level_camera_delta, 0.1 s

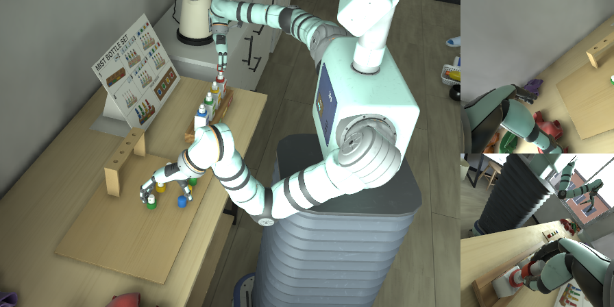R 39 959 1579, 0 100 0, 3 0 -100, 23, tips 13 21 104, 20 56 105, 5 57 105. L -82 823 774, 0 100 0, 100 0 2, 81, tips 13 10 103, 18 -89 104, 3 -89 105. Base. Camera 1926, 5 66 75, 100 -7 0

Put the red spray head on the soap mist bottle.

R501504501500500500486t501516495i499492498m500493497 L500500500500500500500 B500500500
